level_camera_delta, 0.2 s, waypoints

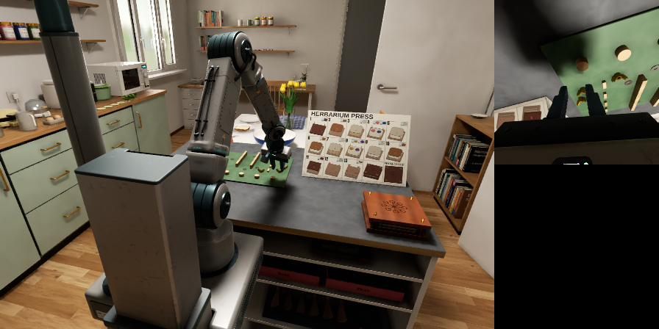R 127 494 1051, 15 89 43, -89 -6 45, 29. Base. Camera 560, 0 42 91, 100 1 0

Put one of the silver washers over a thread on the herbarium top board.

R442500537487503525500 B500500500
